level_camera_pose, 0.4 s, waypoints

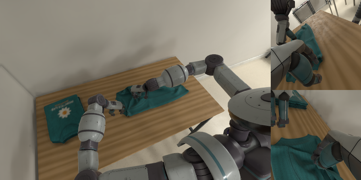R 33 997 658, 0 100 1, -87 0 49, 0, tips 19 54 152, 31 60 154, 4 61 154. L -112 988 498, -1 100 1, -91 0 -42, 36, tips 21 -29 153, 30 -86 154, 6 -86 155. Base. Camera 1080, 2 81 59, 100 -3 0
R508749414500600501413500549000t500500500i500500500m500500500 L472747375499600501409500458036t500500500i500500500m500500500 B500500500

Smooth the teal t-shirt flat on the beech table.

R512757407500600501416500555000t507531485i497478489m503489494 L472747375499600500409499459037m500499500
